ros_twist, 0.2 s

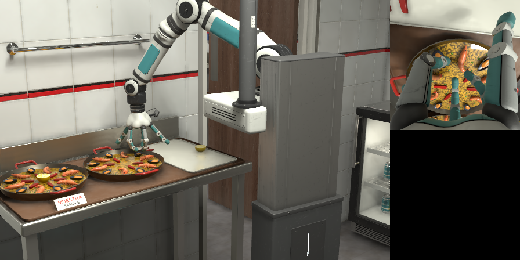R 562 282 81, -1 -6 -100, -80 60 -3, 41, tips 0 -29 147, 104 -34 137, 17 23 147, -16 23 147, -108 -35 133. Base. Camera -1373 1090 705, 85 -46 -26, -48 -88 0

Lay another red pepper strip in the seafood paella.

twist: {linear: {x: 0.129, y: -0.093, z: 0.006}, angular: {x: 0.07, y: -0.04, z: -0.65}}
gripper: {position: 0.043}
thumb: {thumb_x: 0.000, thumb_y: 0.000, thumb_z: 0.000}
index: {index_x: 0.000, index_y: 0.000, index_z: 0.000}
middle: {middle_x: 0.000, middle_y: 0.000, middle_z: 0.000}
ring: {ring_x: 0.000, ring_y: 0.000, ring_z: 0.000}
little: {little_x: 0.010, little_y: 0.002, little_z: 0.011}
cmd_vel: {linear: {x: 0.000, y: 0.000}, angular: {z: 0.00}}
